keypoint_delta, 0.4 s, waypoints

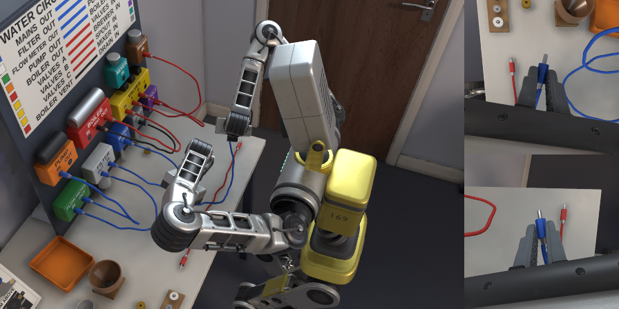R 17 1121 1108, -7 76 64, 99 11 -2, 13. L -147 1086 737, -38 84 -38, -80 -9 60, 13. Base. Camera 1265, 1 75 66, 100 -2 0

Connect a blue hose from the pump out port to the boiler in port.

R452414437431495461402497478 L450423515475495565442498570 B500500500
